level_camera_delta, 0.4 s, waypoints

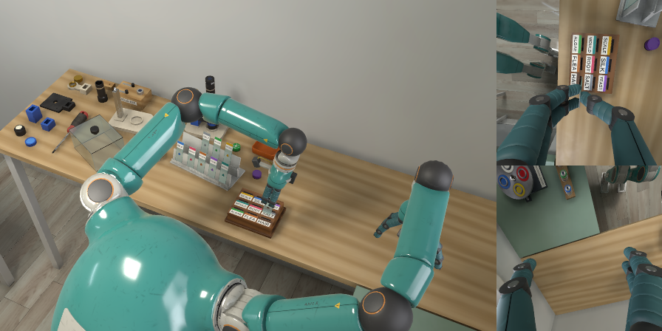R 377 1060 746, 0 100 0, -77 0 63, 126, tips 0 -75 146, 12 74 147, -12 74 147. L 72 1206 1007, -20 98 2, 40 6 91, 0, tips 0 8 144, 12 -5 146, -12 -5 146. Base. Camera 2140, 1 73 69, 100 -1 0

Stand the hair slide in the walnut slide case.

R500500500 L500503500500500500501t500482490i500515492m500515493 B500500500
